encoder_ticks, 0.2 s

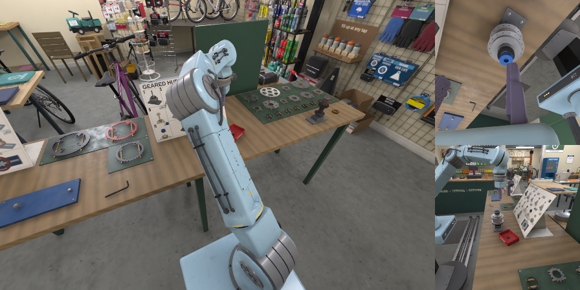R joints -18 43 -61 75 6 99 156, 607 -135 244, 0 0 -100, -72 -69 0, 72. Torso joints 531. Camera 14 151 641, 65 -29 -71, -41 -91 0
1840,2532,1355,2906,2119,3171,3821,72,531

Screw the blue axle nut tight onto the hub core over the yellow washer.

done
